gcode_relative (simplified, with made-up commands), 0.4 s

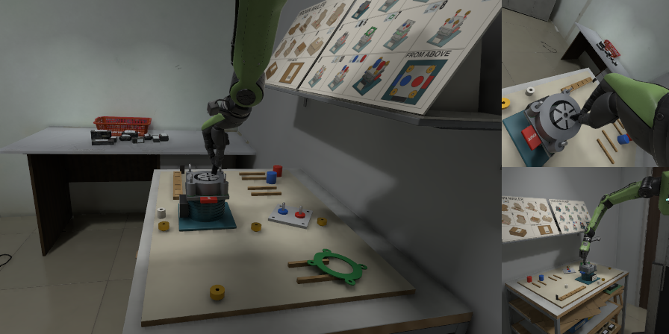R 284 -505 976, 10 -8 -99, 91 41 6, 0, tips 15 40 125, 16 54 125, 6 45 65, -10 42 57. Base. Camera -435 -394 1193, 92 -26 -30, -25 -97 7

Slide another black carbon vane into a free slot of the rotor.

G91 G1 X-0.8 Y0.2 Z-3.9 A-1.3 B-0.2 C-0.4 S0.0
